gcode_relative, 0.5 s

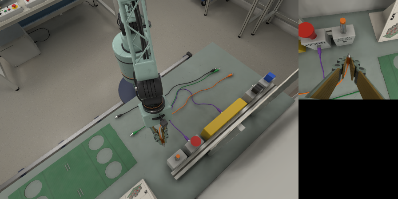R 570 -513 95, 26 -21 -94, -61 -79 1, 12. Base. Camera 703 -707 953, -31 35 -88, 84 54 -8

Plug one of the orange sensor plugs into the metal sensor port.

G91 G1 X33.7 Y-14.5 Z-17.7 A-0.1 B0.0 C16.3 S0.0
